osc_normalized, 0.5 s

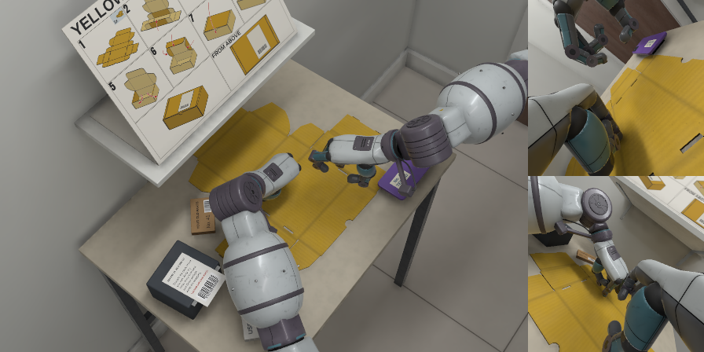R 751 20 103, 25 4 -97, 90 37 24, 26, tips 24 26 133, 25 90 135, 8 54 93. L 874 79 21, 30 -26 -92, 9 97 -24, 0, tips 29 -54 100, 26 -60 154, 8 -54 93. Base. Camera 323 661 1338, 38 -37 -85, -75 -66 -5

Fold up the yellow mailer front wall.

[-0.212, -0.062, -0.090, 0.017, 0.339, -0.371, 0.57, 0.000, 0.000, 0.000, 0.000, 0.000, 0.000, 0.000, 0.000, 0.000, 0.000, 0.000, 0.000, 0.000, 0.000, 0.000, 1.00, 0.000, 0.000, 0.000, -0.001, -0.021, 0.007, 0.000, 0.000, 0.000, 0.000, 0.000, 0.000]
